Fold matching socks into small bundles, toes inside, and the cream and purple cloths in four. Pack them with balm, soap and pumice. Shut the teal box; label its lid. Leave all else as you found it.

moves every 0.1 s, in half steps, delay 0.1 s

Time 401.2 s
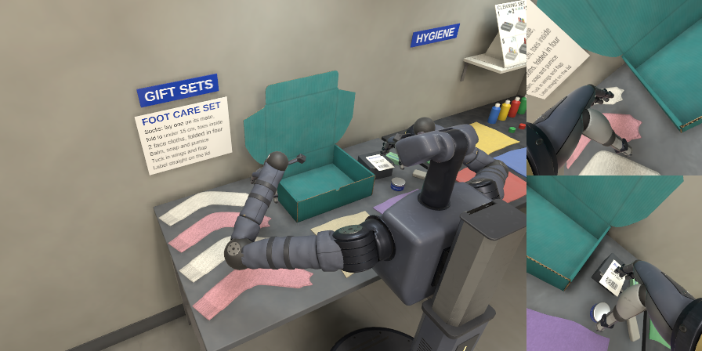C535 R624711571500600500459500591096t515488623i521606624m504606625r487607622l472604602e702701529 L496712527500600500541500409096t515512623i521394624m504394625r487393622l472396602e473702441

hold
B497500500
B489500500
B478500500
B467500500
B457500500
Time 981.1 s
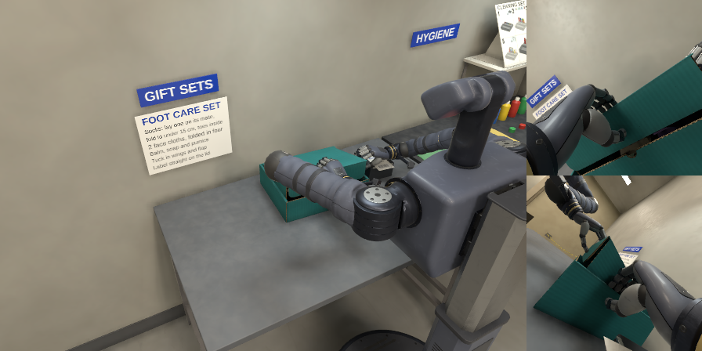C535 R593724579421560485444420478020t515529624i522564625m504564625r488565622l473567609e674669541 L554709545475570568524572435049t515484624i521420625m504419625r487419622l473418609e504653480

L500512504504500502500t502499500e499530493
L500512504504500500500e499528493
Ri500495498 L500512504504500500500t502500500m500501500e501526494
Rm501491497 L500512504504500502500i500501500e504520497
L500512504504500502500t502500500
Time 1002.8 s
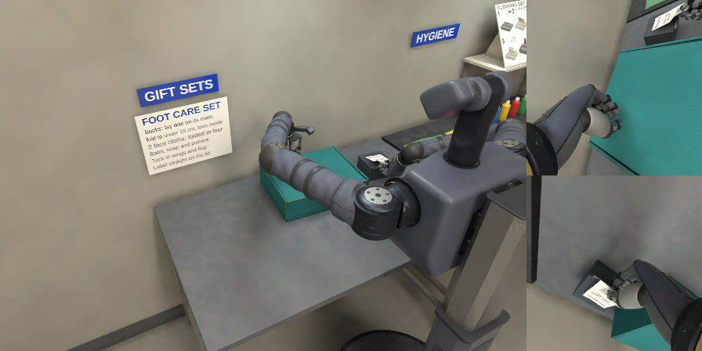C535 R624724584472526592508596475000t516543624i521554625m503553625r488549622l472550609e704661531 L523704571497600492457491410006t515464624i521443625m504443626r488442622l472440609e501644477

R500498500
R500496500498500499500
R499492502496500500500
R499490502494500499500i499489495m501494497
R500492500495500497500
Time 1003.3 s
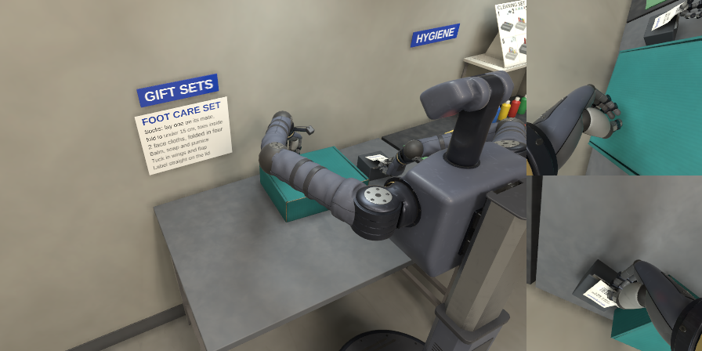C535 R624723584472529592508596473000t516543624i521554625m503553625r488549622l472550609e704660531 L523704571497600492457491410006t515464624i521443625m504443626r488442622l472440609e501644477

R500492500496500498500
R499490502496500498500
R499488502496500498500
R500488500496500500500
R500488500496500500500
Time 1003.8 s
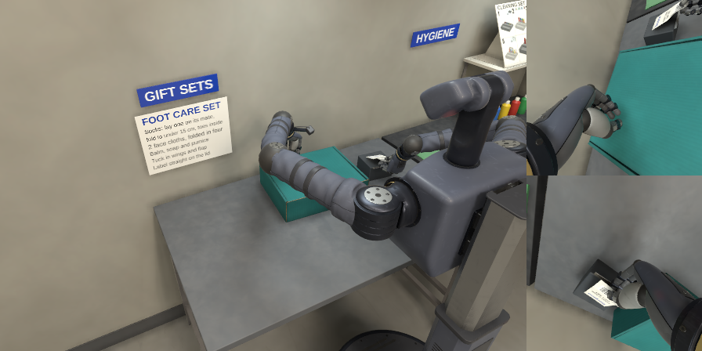C535 R624721584472532590510595469000t515543624i520554625m503553625r488549622l472550609e704659532 L523704571497600492457491410006t515464624i521443625m504443626r488442622l472440609e501644477

R500488500496500498500
R500488500496500498500
R500490500495500497500
R499488502
R499488502498500499500
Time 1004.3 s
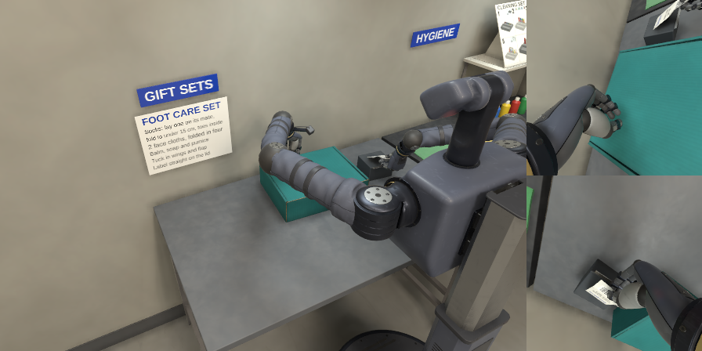C535 R624718584473537589512593465000t515543624i520554625m503553625r488549622l472550609e704657532 L523704571497600492457491410006t515464624i521443625m504443626r488442622l472440609e501644477

R500490500
R501490498
R501490498502500501500t502517493i500488495
R501490498
R499490497502500501500
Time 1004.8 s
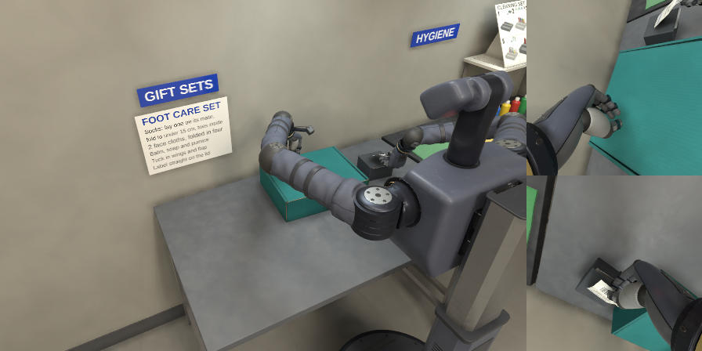C535 R624715584473537589511593465000t516543624i521554625m503553625r488549622l472550609e704656532 L523704571497600492457491410006t515464624i521443625m504443626r488442622l472440609e501644477

R500492496
R502494496502500501500
R501494498
R501494498
R501494498
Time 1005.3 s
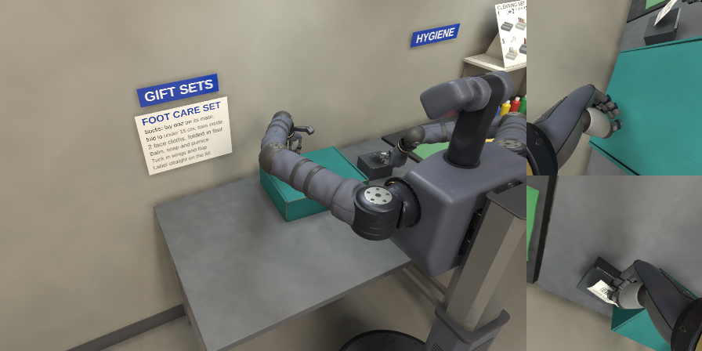C535 R624713584472536589511593466000t516543624i521554625m503553625r488549622l472550609e705655531 L523704571497600492457491410006t515464624i521443625m504443626r488442622l472440609e501644477

R502494496502500501500
R502494496
hold
R498496499
hold
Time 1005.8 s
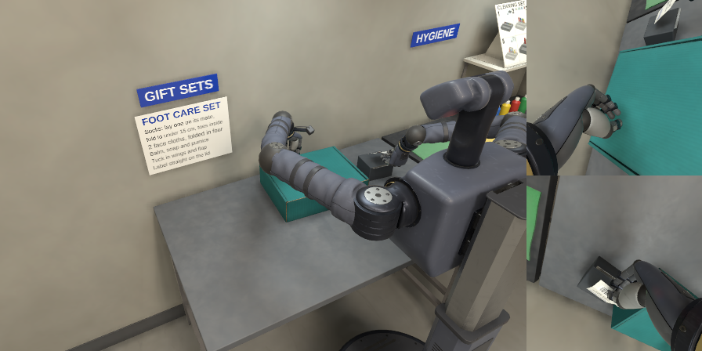C535 R624711583472535590510594467000t516543624i521554625m503553625r488549622l472550609e706655531 L523704571497600492457491410006t515464624i521443625m504443626r488442622l472440609e501644477

R501498498
hold
hold
hold
R494494499
R490486497
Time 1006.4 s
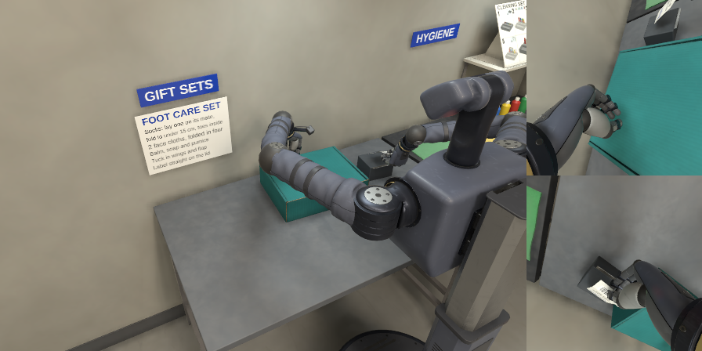C535 R624711583472535590510594467000t516543624i521554625m503553625r488549622l472550609e706655531 L523704571497600492457491410006t515464624i521443625m504443626r488442622l472440609e501644477

R485478495502500501500
R481474493
R476476490
R469480490
R462486491
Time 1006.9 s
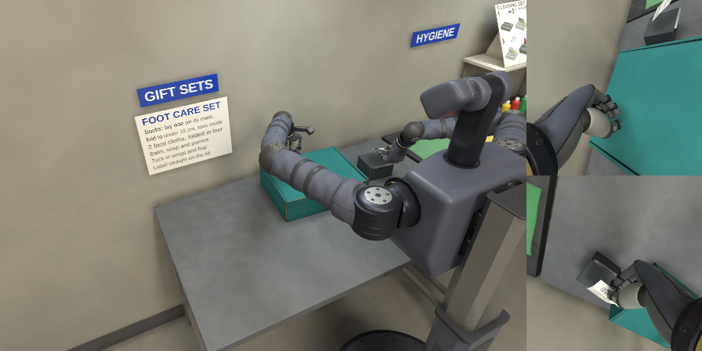C535 R620705581472534590510594467000t516543624i521554625m503553625r488549622l472550609e703654533 L523704571497600492457491410006t515464624i521443625m504443626r488442622l472440609e501644477

R456490490501498498500
R450492489
R446494487
R444496488e448498524
R444496488
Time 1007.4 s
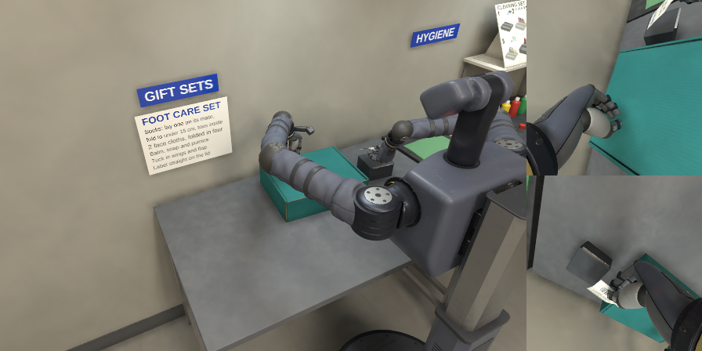C535 R607703578472534590511594468000t516543624i521554625m503553625r488549622l472550609e692654539 L523704571497600492457491410006t515464624i521443625m504443626r488442622l472440609e501644477

R442496487500498500500
R442498487
R440498486
R440498486499498502500
R442498487
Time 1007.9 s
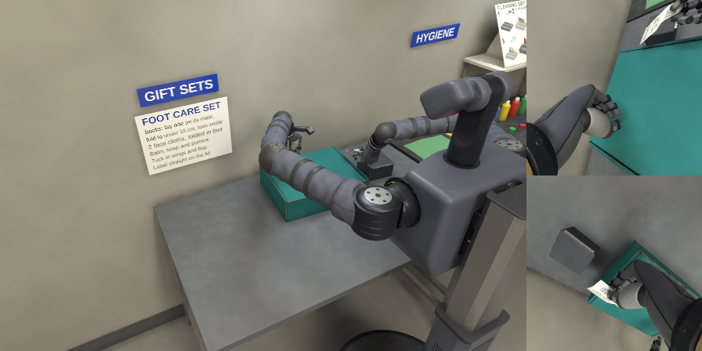C535 R591702575471534589511594468000t516543624i521554625m503553625r488549622l472550609e676655544 L523704571497600492457491410006t515464624i521443625m504443626r488442622l472440609e501644477

R444500488
R444500486502498501500t501516493m501494497
R444500486
R445502484
R445504484
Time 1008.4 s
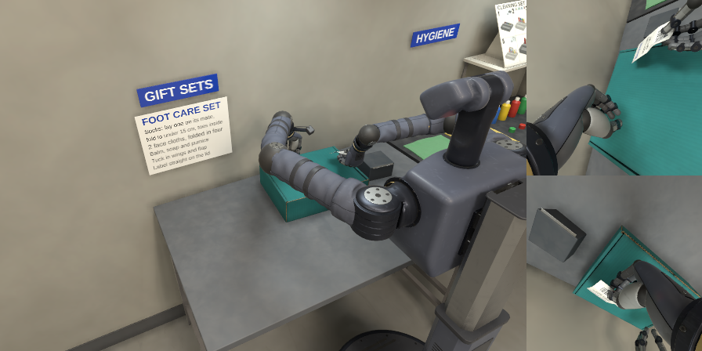C535 R575702571469534589511594468000t516543624i521554625m504553625r488549622l472550609e660656546 L523704571497600492457491410006t515464624i521443625m504443626r488442622l472440609e501644477

R444506486500498500500
R444508486
R447508485
R450508484
R452508485500498500500
